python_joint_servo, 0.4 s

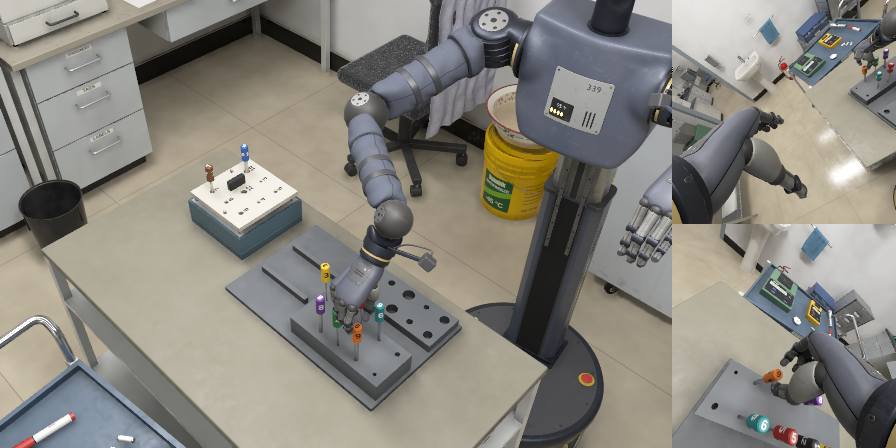R joints 69 28 -78 78 39 -69 63, 676 -144 1035, 0 0 -100, 99 -14 0, 16, tips 15 25 125, 15 68 126, 7 44 74, -10 40 66, -21 39 59. L joints 109 68 -75 122 88 -87 44, 458 256 1341, 0 0 -100, -98 19 0, 96, tips 15 12 123, 21 -106 124, 4 -106 125, -13 -107 122, -28 -104 102. Torso joints 852. Base. Camera 1413 362 2143, -58 -44 -69, -60 80 0
right.servo_j([1.206, 0.494, -1.369, 1.368, 0.683, -1.197, 1.108])
right.gripper.move(0.016)
right.move_thumb(0.015, 0.025, 0.125)
right.move_index(0.015, 0.068, 0.126)
right.move_middle(0.007, 0.044, 0.074)
right.move_ring(-0.010, 0.040, 0.066)
right.move_little(-0.021, 0.039, 0.059)
left.servo_j([1.905, 1.190, -1.302, 2.122, 1.542, -1.525, 0.761])
left.gripper.move(0.096)
left.move_thumb(0.015, 0.012, 0.123)
left.move_index(0.021, -0.106, 0.124)
left.move_middle(0.004, -0.106, 0.125)
left.move_ring(-0.013, -0.107, 0.122)
left.move_little(-0.028, -0.104, 0.102)
torso.move(0.852)
base.move(0.000, 0.000, 0.000)

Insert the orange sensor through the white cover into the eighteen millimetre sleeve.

right.servo_j([1.177, 0.483, -1.375, 1.343, 0.657, -1.166, 1.116])
right.gripper.move(0.006)
right.move_thumb(0.015, 0.032, 0.125)
right.move_index(0.015, 0.060, 0.126)
right.move_middle(0.006, 0.043, 0.074)
right.move_little(-0.022, 0.039, 0.059)
